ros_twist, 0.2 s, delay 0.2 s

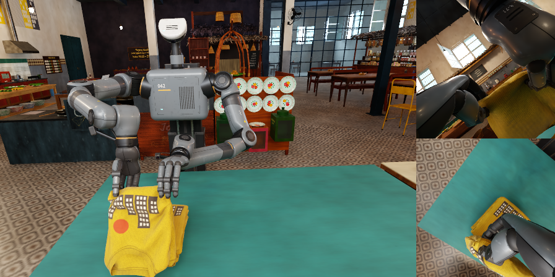R 677 -86 1008, 80 0 -60, -60 1 -80, 4, tips 18 38 123, 24 58 125, 6 59 125, -13 53 121. L 680 52 1010, 71 -3 -71, -71 2 -71, 1, tips 12 -42 121, 24 -58 125, 6 -60 126, -13 -51 121. Base. Camera 1263 215 1367, -95 -6 -32, -5 100 -3

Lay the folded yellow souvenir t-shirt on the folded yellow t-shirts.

right_twist: {linear: {x: -0.043, y: 0.002, z: -0.028}, angular: {x: 0.00, y: 0.04, z: 0.00}}
right_gripper: {position: 0.000}
right_thumb: {thumb_x: 0.000, thumb_y: 0.000, thumb_z: 0.000}
right_index: {index_x: 0.000, index_y: 0.000, index_z: 0.000}
right_middle: {middle_x: 0.000, middle_y: 0.000, middle_z: 0.000}
right_ring: {ring_x: 0.000, ring_y: 0.000, ring_z: 0.000}
left_twist: {linear: {x: -0.045, y: 0.004, z: -0.025}, angular: {x: 0.00, y: 0.02, z: 0.00}}
left_gripper: {position: 0.000}
left_thumb: {thumb_x: 0.000, thumb_y: 0.000, thumb_z: 0.000}
left_index: {index_x: 0.000, index_y: 0.000, index_z: 0.000}
left_middle: {middle_x: 0.000, middle_y: 0.000, middle_z: 0.000}
left_ring: {ring_x: 0.000, ring_y: 0.000, ring_z: 0.000}
cmd_vel: {linear: {x: 0.000, y: 0.000}, angular: {z: 0.00}}
